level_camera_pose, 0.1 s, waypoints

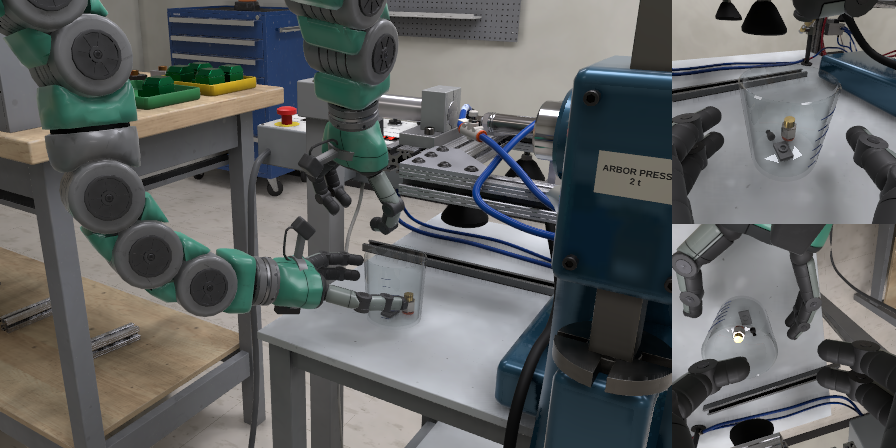R 28 303 839, 5 95 29, -71 -17 68, 50, tips 0 -34 131, 12 32 132, -12 32 132. L 48 390 820, 88 23 43, 44 0 -90, 103, tips 0 61 146, 12 -59 147, -12 -59 147. Camera 445, 0 35 94, 100 0 0
R507576460505595529429483568050t500500500i500500500m500500500 L512597455588523543544500410103t500500500i500500500m500500500

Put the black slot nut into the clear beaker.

Rt500500499 L506594452588523542544500410104i500499500m500499500
